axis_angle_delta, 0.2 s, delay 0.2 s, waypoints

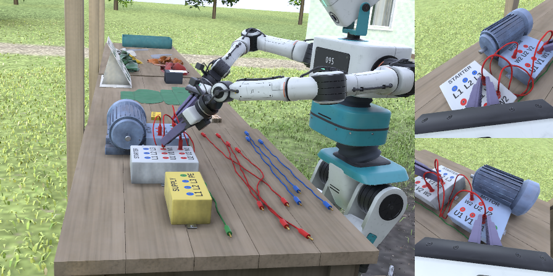R 595 -257 926, 69 18 -70, 26 -97 0, 11. L 692 -19 923, 50 -50 -71, -70 -71 0, 11. Base. Camera 1062 1375 1369, -33 -90 -29, -94 32 7

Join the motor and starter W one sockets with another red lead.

right position: -0.1 0.0 -1.0; rotation: -0.11 0.99 0.07 1.4; gripper: 0.0
left position: -0.1 0.0 -0.9; rotation: 0.60 0.68 -0.42 0.8; gripper: 0.0
base: -0.1 0.0 0.0
